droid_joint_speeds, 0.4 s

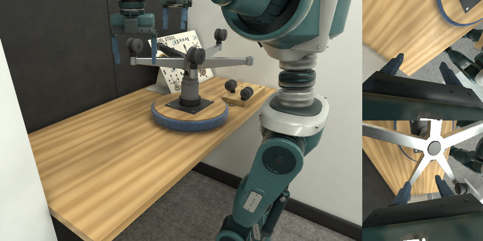R joints 87 35 -72 99 101 -93 152, 448 -80 370, -7 29 -95, -100 -7 5, 62. L joints 115 54 -113 119 -78 81 1, 391 219 317, 0 0 -100, -87 -49 0, 93. Torso joints 496. Base. Camera -108 818 507, 45 -77 -45, -86 -50 1

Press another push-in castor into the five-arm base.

[-0.18, 0.89, 0.09, 0.75, 0.26, 0.10, -0.66, 0.43, 0.03, 0.00, 0.02, -0.01, 0.03, 0.03, -0.01, 0.15, -0.014, 0.000, 0.000, 0.000]
